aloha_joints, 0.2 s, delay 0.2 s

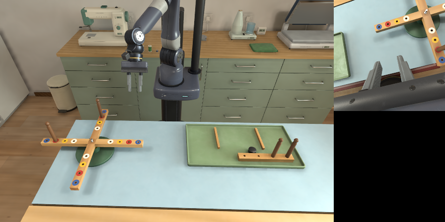R joints 30 6 108 22 41 -45, 435 -153 227, 51 -1 -86, 2 -100 2, 35. Torso joints 511. Base. Camera 1226 27 766, -77 -4 -64, -4 100 -1
[0.528, 0.099, 1.883, 0.390, 0.723, -0.794, 0.32, 0.511, 0.000, 0.000, 0.000]

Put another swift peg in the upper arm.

[0.198, 0.084, 1.942, 0.215, 0.585, -0.390, 0.32, 0.511, 0.000, 0.000, 0.000]
